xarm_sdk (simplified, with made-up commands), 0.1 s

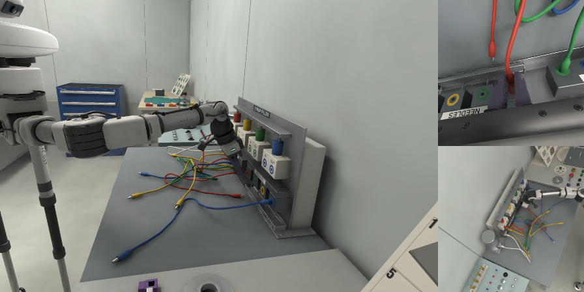R 912 118 888, 39 13 -91, -34 94 -1, 13. Base. Camera 926 -680 1240, -10 94 -32, 99 13 5
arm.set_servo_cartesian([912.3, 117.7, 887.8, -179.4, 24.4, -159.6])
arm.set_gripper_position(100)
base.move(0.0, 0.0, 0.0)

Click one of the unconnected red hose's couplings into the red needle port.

arm.set_servo_cartesian([917.5, 119.0, 886.7, -179.3, 24.4, -159.6])
arm.set_gripper_position(1)
